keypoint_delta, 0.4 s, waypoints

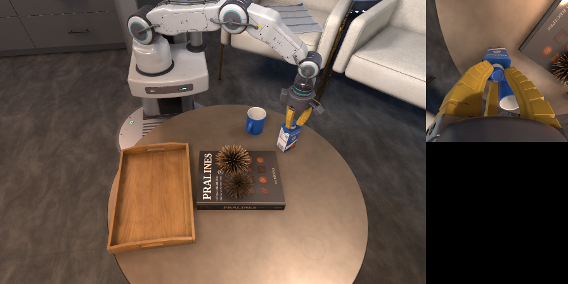R 291 688 700, 0 100 0, -69 0 -73, 25. Camera 1258, -1 75 66, 100 1 0

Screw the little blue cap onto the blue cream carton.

R500509500490499471507499530
